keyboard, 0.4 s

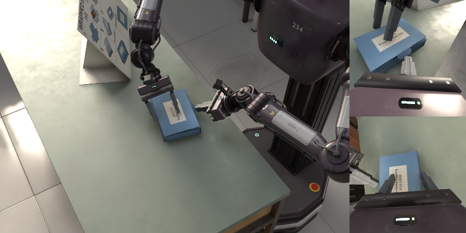R -51 1168 928, 35 77 -54, -93 22 -28, 70. L 63 1182 964, -71 62 34, 43 0 90, 0. Base. Camera 1213, -2 79 62, 100 2 0

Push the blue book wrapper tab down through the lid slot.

R> r4 x1 L> a2 r5 s1
